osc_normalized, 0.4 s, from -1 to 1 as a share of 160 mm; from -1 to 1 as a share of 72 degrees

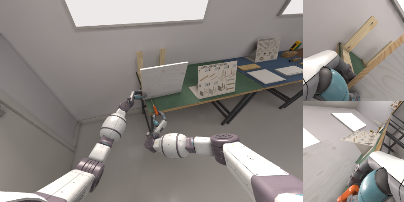R 681 -23 811, 95 32 0, 31 -93 18, 12, tips 20 41 152, 34 77 154, 9 71 153. L 859 96 861, 44 -87 -24, -89 -45 0, 12, tips 21 -42 153, 33 -74 154, 9 -75 154. Base. Head 2 46. Camera 127 3 1536, 70 3 -72, 4 -100 0

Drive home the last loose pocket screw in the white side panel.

[-0.072, -0.025, 0.014, 0.000, 0.000, 0.000, 1.00, 0.000, 0.000, 0.000, 0.000, -0.006, 0.000, 0.000, 0.000, 0.000, 0.000, 0.000, 0.000, 0.000, 0.000, 0.000, 0.99, 0.000, 0.000, 0.000, 0.000, 0.000, 0.000, 0.000, 0.000, 0.000, 0.000, 0.000, 0.000, 0.000, 0.000]
